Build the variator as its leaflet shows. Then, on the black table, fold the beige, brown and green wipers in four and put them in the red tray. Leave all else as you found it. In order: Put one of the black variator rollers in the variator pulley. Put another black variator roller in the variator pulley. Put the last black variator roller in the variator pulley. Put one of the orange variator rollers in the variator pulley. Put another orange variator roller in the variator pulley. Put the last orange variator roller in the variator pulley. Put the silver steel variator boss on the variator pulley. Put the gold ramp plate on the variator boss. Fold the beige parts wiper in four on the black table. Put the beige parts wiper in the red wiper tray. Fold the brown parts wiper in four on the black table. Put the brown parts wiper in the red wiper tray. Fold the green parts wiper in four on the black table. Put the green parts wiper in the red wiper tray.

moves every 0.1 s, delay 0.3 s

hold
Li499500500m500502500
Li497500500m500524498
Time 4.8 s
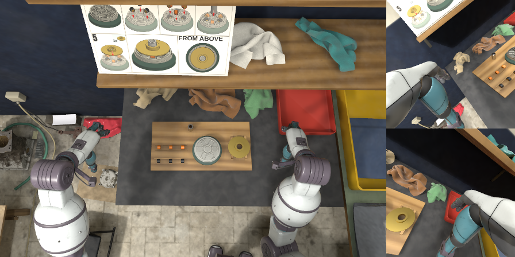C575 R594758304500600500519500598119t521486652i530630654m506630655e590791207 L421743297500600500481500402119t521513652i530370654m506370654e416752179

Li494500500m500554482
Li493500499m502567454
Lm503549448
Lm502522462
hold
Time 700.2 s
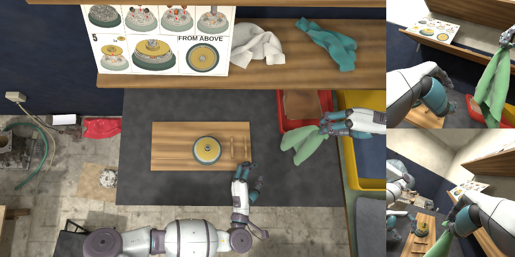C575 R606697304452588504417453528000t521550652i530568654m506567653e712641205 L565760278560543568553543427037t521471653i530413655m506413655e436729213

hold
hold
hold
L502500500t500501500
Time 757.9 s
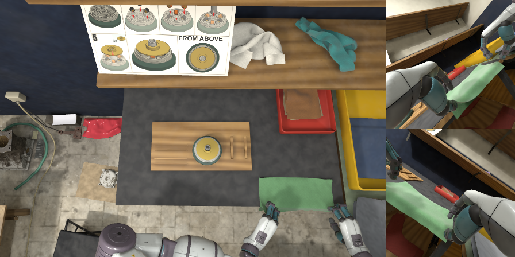C575 R647788238496588547494453588032t521532653i529584655m506584654e748707148 L581788240530579553461561431031t521468653i530416655m506416654e443738216

L500499500
hold
hold
hold
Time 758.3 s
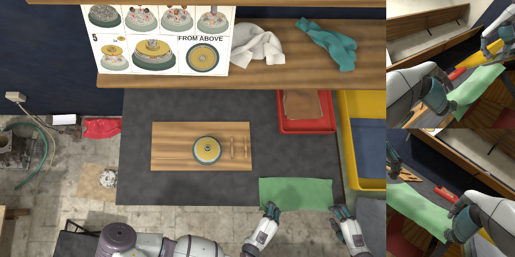C575 R647787238496588547494453588032t521532653i529584655m506584654e749707148 L581787240530579554461562432032t521468653i530415655m506416654e443738216

hold
hold
hold
hold
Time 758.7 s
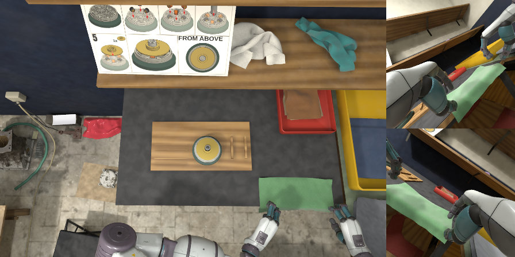C575 R647787238496588547494453588032t521532653i529584655m506584654e749707148 L581787240530579554461562432032t521468653i530415655m506416654e443738216

hold
hold
hold
hold
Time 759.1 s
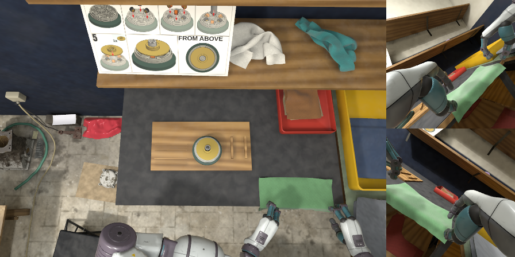C575 R647787238496588547494453588032t521532653i529584655m506584654e749707148 L581787240530579554461562432032t521468653i530415655m506416654e443738216

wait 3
R500499501i500499500m500499500 L501500500m500499500
R501494505498498500500t500497500i500503500m500503500 L507499499501499499500t500504500i500496500m500496500
R502489510496496499500t500493500i500506500m500506500 L514499498502498499500t500508500i500493500m500493500
R503482516493493499500t500490500i500510500m500510500e503478499 L522499497504496498500t500511500i500490500m500490500
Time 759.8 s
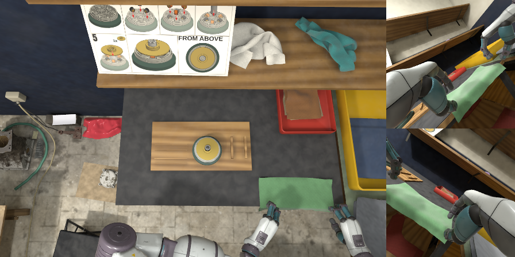C575 R647787238496588547494453588032t521532653i529584655m506584654e749707148 L581787240530579554461562432032t521468653i530415655m506416654e443738216

R503479520491491499500t500499500i501500500m501500500e503474501 L528499497505494498500t500511500i500490500m500490500e539536513
R503478523490490499500t500499500i501500500m500501500e502473504 L531499497506493497500e545539513
R502482522490489499500t500498500i500502500m500502500 L532501498506493497500e546538510
R501486522491487498500t500493500i500508500m500508500 L532504497506493498500e547538506
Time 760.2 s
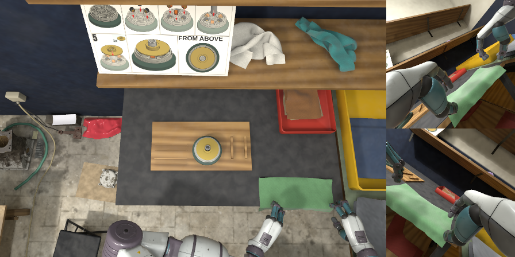C575 R647783241495591542489458590043t521526653i529590655m506590654e749702147 L586787240530577557464564432045t521475653i530409655m506409654e449744218

R500488522492486498500t500490500i500511500m500510500 L532507498506493498500e548536503
R499490522493485498500t500489500i500511500m500511500 L532510499507493498500e548534500
R497491522492484498500t500490500i500510500m500510500e494474524 L530513500507493498500e545531497
R495492522492484498500e492474529 L525515500506493498500e539526495
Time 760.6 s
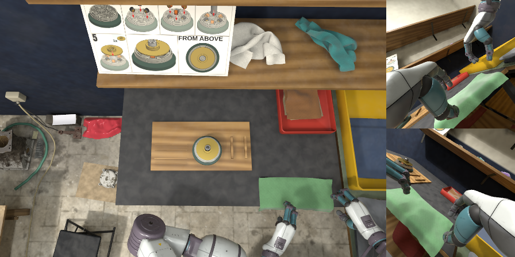C575 R648776250492595529474470592049t521523653i530593655m506593655e750692150 L598787239527571565473571434059t521482653i530402655m506402654e467759223

R494493522492484498500m500503500e489472534 L519516501505493498500e531521494
R492494522492484498500e485468538 L513517503e520513495
R492495521492484498500e480460542 L508518504e510507497
R492496520493485498500e478462541 L504518505e504504498
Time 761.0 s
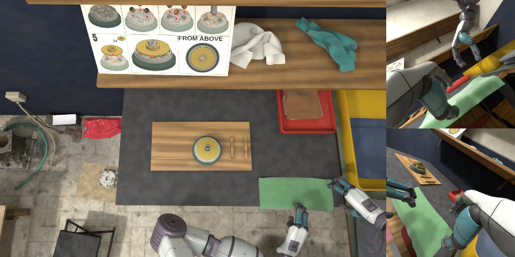C575 R646773258490598517453481586074t521511653i530605655m506605655e747682160 L610791240522564574481577439059t521482653i530402655m506402654e484771222

R492496519493486497500e480475536 L503518504500500500500e503503498
R492497517493486497500e485497530 L503513505
R491498516493484498500e490514526 L503508506
R491501515493484500500e492525523 L502504509e500500502
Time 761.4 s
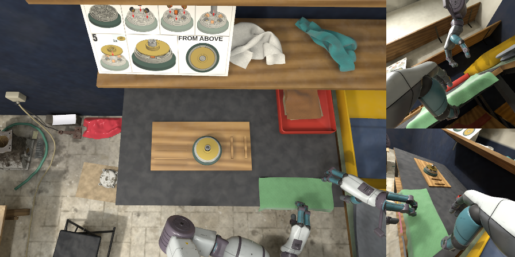C575 R643771266491599505435490575075t521510653i530606655m506606655e740668175 L614798241520562576485579440059t521482653i530402655m506402654e490775220

R490502514493483501500e491527523 L502503511e499498503
R490499515493483502500e489522524 L501499514e498493505
R490501514493483502500e485520527 L500501514e498494505
R490502513493484503500e484519527 L500501512
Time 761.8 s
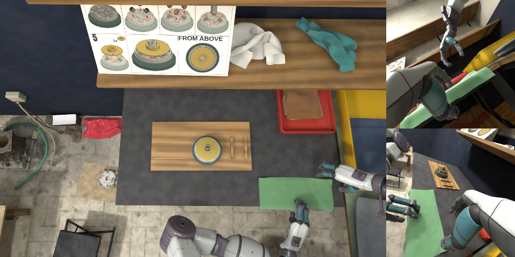C575 R640770272494600493420499560075t521510653i530606655m506606655e735671186 L615803244520562576485579440059t521482653i530402655m506402654e491776220

R489501513494484503500e481516529 L501500511
R489502513494484502500 L501499507
R488503512493484502500 L500498503
R487503512493484502500 L500495501
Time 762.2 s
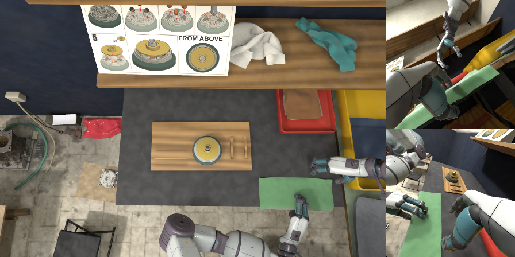C575 R636770277494598483408502540075t521510653i530606655m506606655e730679197 L615803249520562576485579440059t521482653i530402655m506402654e490774222

R487505511493484502500 L500494500
R489504509495486501500 L500494499
R491504506496489501500e479506520 L499495497
R494502503497493500500 L500494495
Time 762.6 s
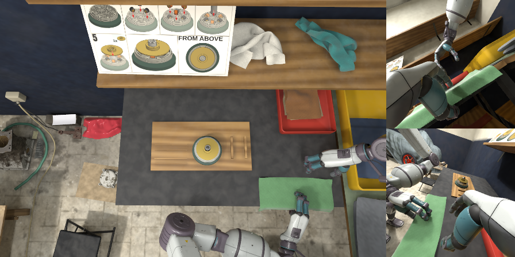C575 R631771282496596472401501515075t521510653i530606655m506606655e718687212 L616801251520562576485579440059t521482653i530402655m506402654e490773223

R497502502498496500500 L500494494
R499501500499498500500 L500495494
L500495495
L500495495
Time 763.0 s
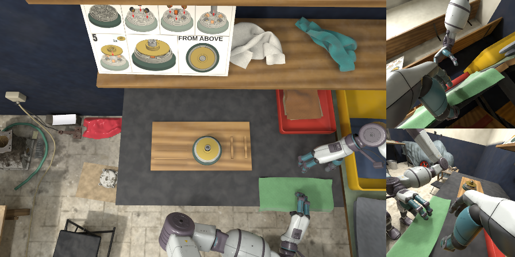C575 R628772284499594467400500502075t521510653i530606655m506606655e712689217 L615799250520562576485579440059t521482653i530402655m506402654e490773223

L500495496
L500494497e502499503
L501493497
L501493498
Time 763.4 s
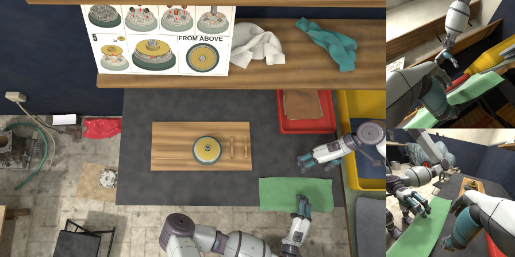C575 R628772284500594466400499500075t521510653i530606655m506606655e711689218 L615797248520562576485579440059t521482653i530402655m506402654e490774222

L500493499
L499493499
L500493499
L500494500
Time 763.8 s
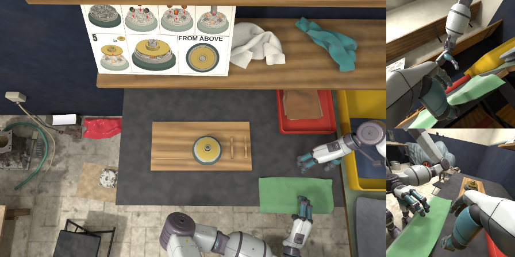C575 R628772284500594466400500500075t521510653i530606655m506606655e711690218 L616795247520562576485579440059t521482653i530402655m506402654e491773223

L500495500
L500497500
L500498500
hold
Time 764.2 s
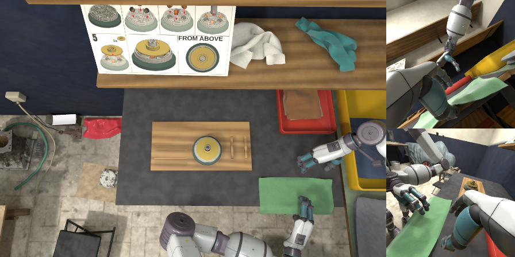C575 R628772284500594466400500500075t521510653i530606655m506606655e711690218 L616792246520562576485579440059t521482653i530402655m506402654e491773224

hold
hold
hold
hold
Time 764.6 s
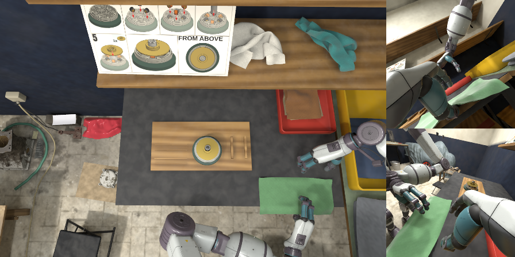C575 R628772284500594466400500500075t521510653i530606655m506606655e711690218 L616791246520562576485579440059t521482653i530402655m506402654e490773224

L500501499t500498500
Lt501494500i500503500m500501500
L500502498t500497500i500501500
L499502498t500496500i500504500m500504500
L499503498t500496500i500505500m500505500
L499502498e501498502
L500502498t500496500i500505500m500505500e501499502
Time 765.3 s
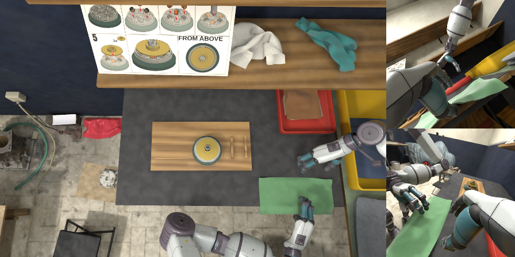C575 R628772284500594466400500500075t521510653i530606655m506606655e711689218 L616792246520562576485579440054t521478653i530404655m506403654e490773223

L500502499t500497500i500505500m500504500
L500503498t500497500i500505500m500505500
L500502498t500496500i500505500m500504500
L500502498t500496500i500505500m500504500
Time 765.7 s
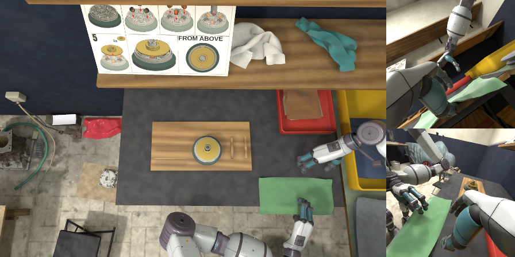C575 R628772284500594466400500500075t521510653i530606655m506606655e711689218 L615792245520562576485579440044t522474653i530410655m506409654e491773224

L499503498t500496500i500505500m500504500
L499503498t500496500i500504500m500504500
L499503498t500496500i500504500m500504500
L500502498t499496500i500504500m500504500
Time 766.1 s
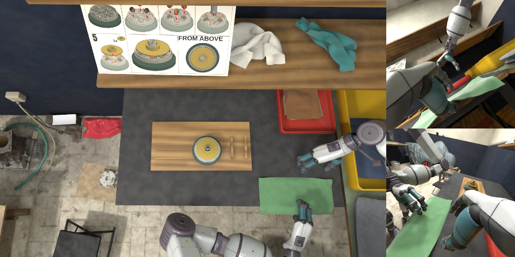C575 R628772284500594466400500500075t521510653i530606655m506606655e711689218 L615793244520562576485579440034t522470653i530416655m506414654e491774223

L500502498t499496500i500504500m500504500
L500502498t500495500i500504500m500504500
L499502498t500495500i500504500m500504500
L499503498t500495500i500504500m500504500
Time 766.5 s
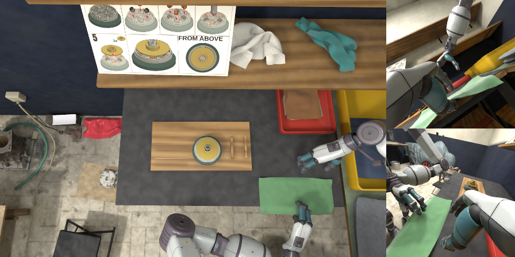C575 R628772284500594466400500500075t521510653i530606655m506606655e711690218 L615795244520562576485579440025t521466653i530421655m506419654e490774222

L499503498t500495500i500504500m500504500
L500503498t500495500i500504500m500505500
L500502498t500495500i500505500m500505500
L500502498t500495500i500506500m500505500
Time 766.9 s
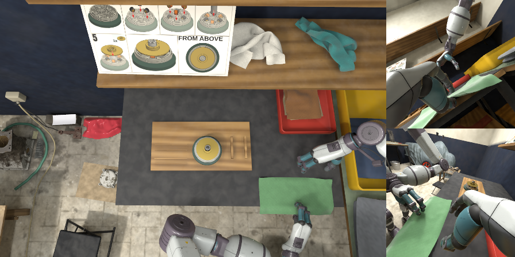C575 R628772284500594466400500500075t521510653i530606655m506606655e711690218 L615796243520562576485579440014t521460653i530426655m506424654e490775222

L500502499t500495500i500506500m500505500
Lt500495500i500506500m500505500
L500500500t500495500i500506499m500505500
L500498500t500494500i500507499m500505500
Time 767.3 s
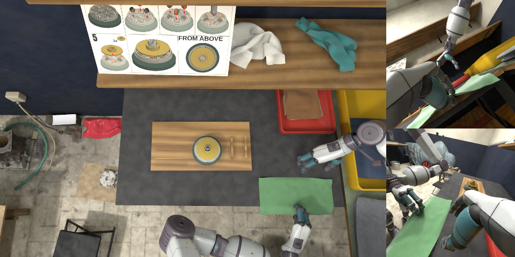C575 R628772284500594466400500500075t521510653i530606655m506606655e711690218 L615796242520562576485579440003t522454653i530432655m506430654e490775221

L500496500t500492499m500505500
L500493500t500492498m500502499e501496504
L499490500t501483494i499511496m500505497e501496505
L500488500t503475491i499517494m501507496e501496504
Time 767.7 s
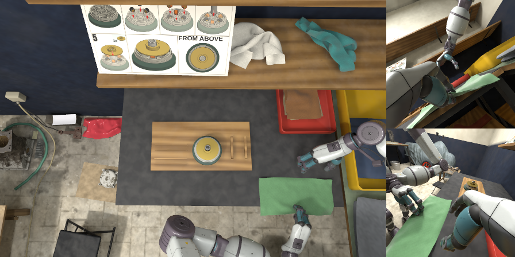C575 R628772284500594466400500500075t521510653i530606655m506606655e711690218 L615796242520562576485579440000t521453655i530434656m506435655e490775221

L500488500t503473490i498519493m501508496e501498503
L500486501500499500500
L500485502
L501484505500498500500e500504496
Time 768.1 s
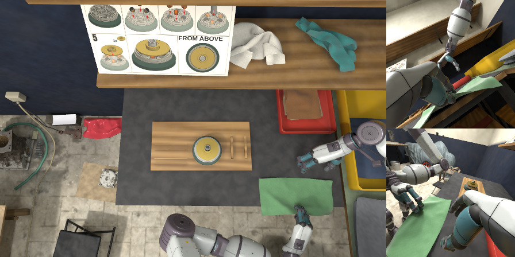C575 R628772284500594466400500500075t521510653i530606655m506606655e711690218 L614792242520562576485579440000t521452654i531435656m506436655e490774222

L501483507e499507491
L501482508500498500500e499506493
L500481510e501499502
L501480513501498500500e503495508
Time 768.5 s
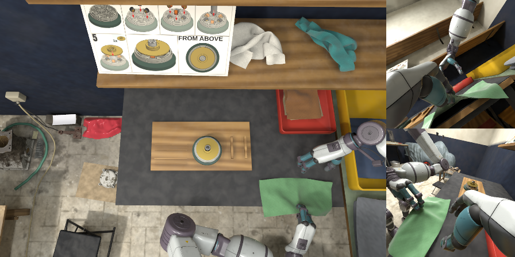C575 R628772284500594466400500500075t521510653i530606655m506606655e711689218 L615786243518562576486579440000t518452654i527436655m506436654e491774223

L501481513e503494509
L501482511e503495508
L500487508500499500500e502496506
L500491506
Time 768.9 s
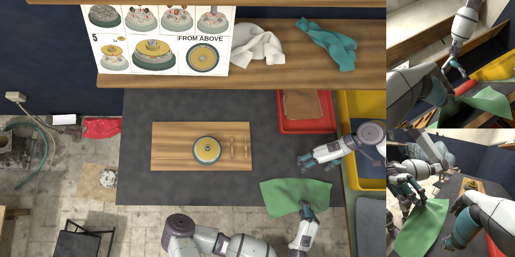C575 R628772284500594466400500500075t521510653i530606655m506606655e711689218 L615779248517562577487579440000t518452654i527436655m506436654e491774222

hold
L500499501
hold
hold
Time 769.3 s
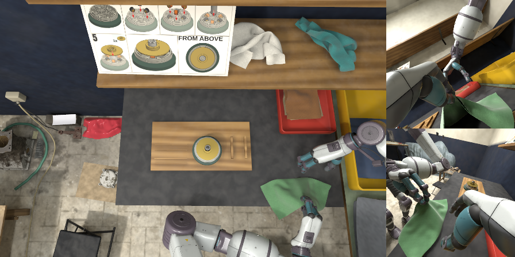C575 R628772284500594466400500500075t521510653i530606655m506606655e711689218 L615774251516562577487579440000t518452654i527436655m506436654e492773225

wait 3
R495503497
R490507493
R484511488
R481513485
R481515484e498503502
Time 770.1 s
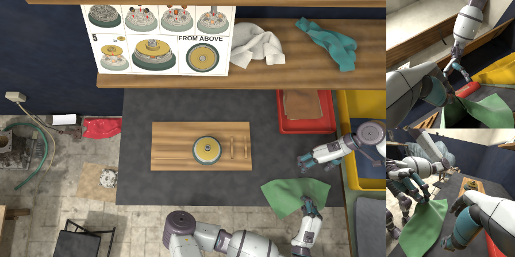C575 R627772284500594466400500500075t521510653i530606655m506606655e711690218 L615773251516562577487579440000t518452654i527436655m506436654e492773225

R483515485
R486514488
R488515489
R492515490
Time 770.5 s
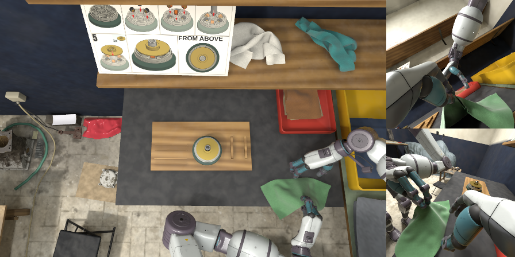C575 R620778279500594466400500500075t521510653i530606655m506606655e711692218 L615774251516562577487579440000t518452654i527436655m506436654e492773225

R495514491
R498514492e501504499
R499515493
R500514494
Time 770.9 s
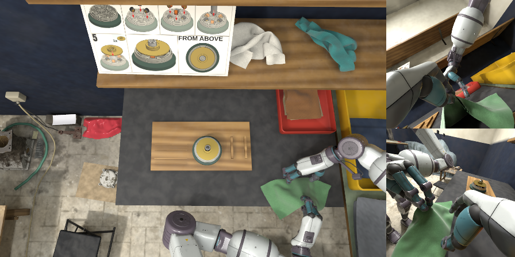C575 R615784274500594466400500500075t521510653i530606655m506606655e710695219 L615773251516562577487579440000t518452654i527436655m506436654e492773225

R500513496
R500511498
R500509499
R500506500
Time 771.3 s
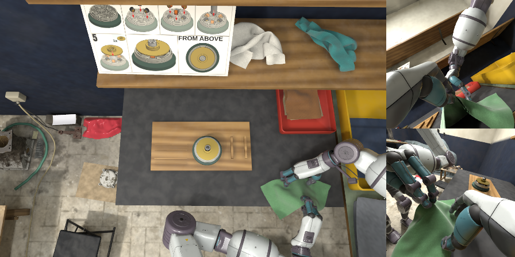C575 R615790271500594466400500500075t521510653i530606655m506606655e711697218 L615773251516562577487579440000t518452654i527436655m506436654e492773225

R500504500
hold
hold
hold
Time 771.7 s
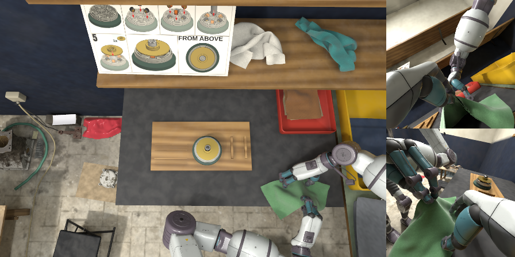C575 R615793271500594466400500500075t521510653i530606655m506606655e710699218 L615773251516562577487579440000t518452654i527436655m506436654e492773225

R501501500t500502500m500499500
Rt500503500i500496500m500496500
R501501500t500504500
R501501500
Rt500505500
Rt501510500i500496500m500496500
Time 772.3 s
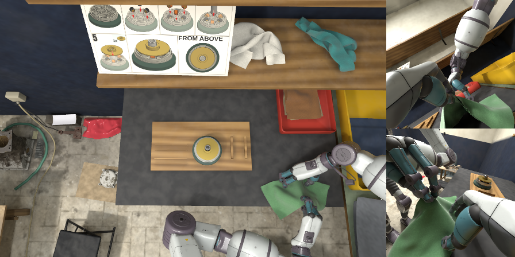C575 R615794271499594466400499500072t521512653i530605655m506605655e710699218 L615773251516562577487579440000t518452654i527436655m506436654e492773225

Rt501512499i500494499m500495499
Rt500511499i500493499m500494499
Ri500494499m500494499
Rt500502500m500495500
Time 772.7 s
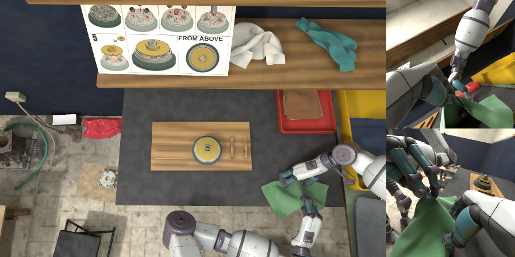C575 R615794271499594466400499500059t522522653i530599655m506602654e711700218 L615773251516562577487579440000t518452654i527436655m506436654e492773225

Rt500498500i500499500m500497500
Rt500494501i500502501m500500501
Rt500492501i500504501m500502501
Rt500493501
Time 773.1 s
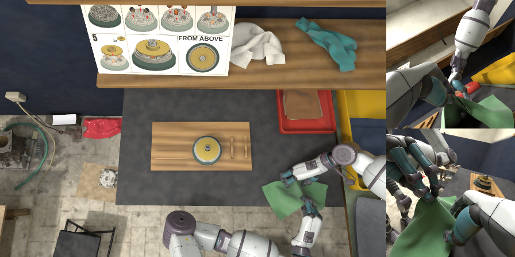C575 R615794271499594466400499500047t522527653i530594654m506596654e711700218 L615773251516562577487579440000t518452654i527436655m506436654e492773225

hold
hold
hold
Rt500502500i500498500m499500501
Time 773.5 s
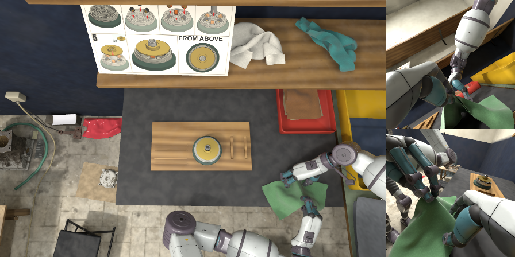C575 R615794271499594466400499500057t522520654i530597655m506596654e711699218 L615773251516562577487579440000t518452654i527436655m506436654e492773225

hold
R500501500t500503500m500499501
Rm500499500
Rt500507499i500496499m500497499
Rt500511498i500493499m500496499
Rt501514498i500491499m500494499
Rt501512498i500492499m500494499
Rt500509498i500493499m500494499
Rt500505499i500495499m500495499
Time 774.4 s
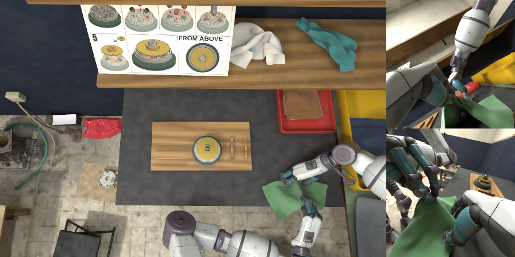C575 R615794271499594466400499500047t522526653i530592654m506594654e711700218 L615773251516562577487579440000t518452654i527436655m506436654e492773225

Ri500497500m500496500
Rm500497500
Rt499498501i500500501m500498501
Rt499496502i500502501
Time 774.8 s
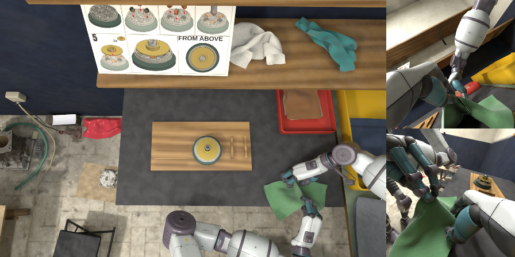C575 R615794271500594466400499500026t522539651i530583653m506588653e711700218 L615773251516562577487579440000t518452654i527436655m506436654e492773225

Rt499498501i500500501m500498500
Ri500499500m500498500
Rt500504500i500497500m500497500
Rt500504499i500497499m500497500
Rt500505499i500496499m500496499
Rt500504499
